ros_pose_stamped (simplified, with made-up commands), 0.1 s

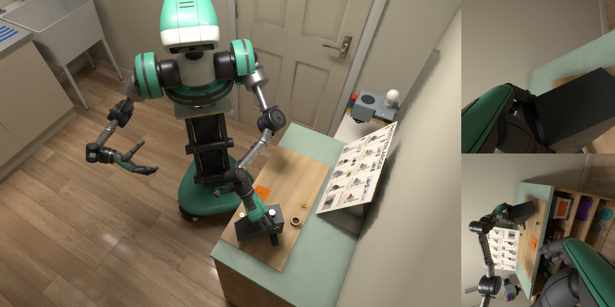R 347 -250 1103, -22 96 16, 71 27 -65, 96, tips 15 -12 123, 21 106 124, 4 106 125, -13 107 122, -28 104 102. L 651 154 986, 0 50 -87, -100 0 0, 74, tips 14 -4 126, 21 -95 127, 4 -92 125, -13 -92 122, -27 -95 107. Base. Camera 1102 -8 2064, -59 7 -81, 18 98 -4
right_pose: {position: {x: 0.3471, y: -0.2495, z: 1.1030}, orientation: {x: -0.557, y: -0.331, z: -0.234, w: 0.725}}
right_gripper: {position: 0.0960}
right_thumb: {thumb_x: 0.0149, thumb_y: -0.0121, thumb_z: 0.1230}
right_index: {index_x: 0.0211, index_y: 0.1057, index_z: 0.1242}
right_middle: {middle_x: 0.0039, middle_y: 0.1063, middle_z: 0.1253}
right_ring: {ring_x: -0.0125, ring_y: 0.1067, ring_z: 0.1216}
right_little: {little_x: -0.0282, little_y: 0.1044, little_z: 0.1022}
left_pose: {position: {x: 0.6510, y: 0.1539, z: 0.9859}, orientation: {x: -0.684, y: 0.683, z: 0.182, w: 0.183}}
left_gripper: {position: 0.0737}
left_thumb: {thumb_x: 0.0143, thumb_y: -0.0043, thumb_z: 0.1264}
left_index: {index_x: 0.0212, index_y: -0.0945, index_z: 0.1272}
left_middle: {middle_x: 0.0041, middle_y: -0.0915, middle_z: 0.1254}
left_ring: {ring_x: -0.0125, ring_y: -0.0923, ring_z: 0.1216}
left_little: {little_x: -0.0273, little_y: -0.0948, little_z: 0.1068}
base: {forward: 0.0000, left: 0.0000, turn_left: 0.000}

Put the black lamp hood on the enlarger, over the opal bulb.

right_pose: {position: {x: 0.3464, y: -0.2496, z: 1.1031}, orientation: {x: -0.557, y: -0.331, z: -0.235, w: 0.725}}
right_thumb: {thumb_x: 0.0149, thumb_y: -0.0120, thumb_z: 0.1231}
right_index: {index_x: 0.0211, index_y: 0.1056, index_z: 0.1243}
left_pose: {position: {x: 0.6375, y: 0.1383, z: 1.0135}, orientation: {x: -0.683, y: 0.683, z: 0.182, w: 0.182}}
left_gripper: {position: 0.0588}
left_thumb: {thumb_x: 0.0151, thumb_y: -0.0372, thumb_z: 0.1247}
left_index: {index_x: 0.0205, index_y: -0.0768, index_z: 0.1292}
left_middle: {middle_x: 0.0039, middle_y: -0.0809, middle_z: 0.1242}
left_ring: {ring_x: -0.0126, ring_y: -0.0888, ring_z: 0.1217}
left_little: {little_x: -0.0272, little_y: -0.0949, little_z: 0.1067}
base: {forward: -0.0001, left: 0.0001, turn_left: 0.000}
